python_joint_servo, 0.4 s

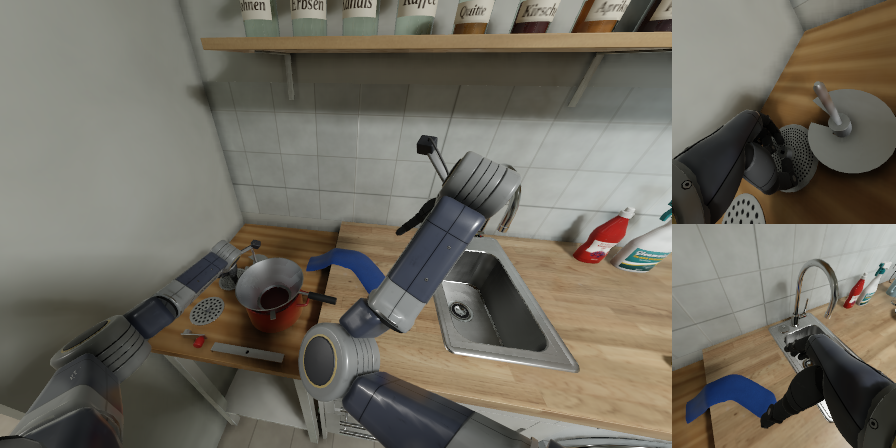R joints -46 75 45 105 -60 -98 28, 547 -162 1205, 39 39 -84, 60 -80 -9, 96, tips 15 -12 123, 21 106 124, 4 106 125, -13 107 122, -28 104 102. L joints 40 64 -80 46 30 -59 66, 657 417 855, 0 0 -100, -69 -73 0, 13, tips 18 -27 107, 18 -65 108, 6 -43 75, -10 -40 66, -21 -39 60. Torso joints 631. Base. Camera 122 6 1508, 81 4 -59, 5 -100 0
right.servo_j([-0.808, 1.314, 0.778, 1.825, -1.050, -1.714, 0.490])
right.gripper.move(0.096)
right.move_thumb(0.015, -0.012, 0.123)
right.move_index(0.021, 0.106, 0.124)
right.move_middle(0.004, 0.106, 0.125)
right.move_ring(-0.013, 0.107, 0.122)
right.move_little(-0.028, 0.104, 0.102)
left.servo_j([0.690, 1.113, -1.401, 0.802, 0.524, -1.035, 1.159])
left.gripper.move(0.013)
left.move_thumb(0.018, -0.027, 0.107)
left.move_index(0.018, -0.065, 0.108)
left.move_middle(0.006, -0.043, 0.075)
left.move_ring(-0.010, -0.040, 0.066)
left.move_little(-0.021, -0.039, 0.060)
torso.move(0.631)
base.move(0.000, 0.000, 0.000)

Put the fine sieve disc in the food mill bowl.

left.servo_j([0.685, 1.109, -1.401, 0.791, 0.520, -1.024, 1.162])
left.gripper.move(0.005)
left.move_thumb(0.017, -0.032, 0.107)
left.move_index(0.019, -0.058, 0.108)
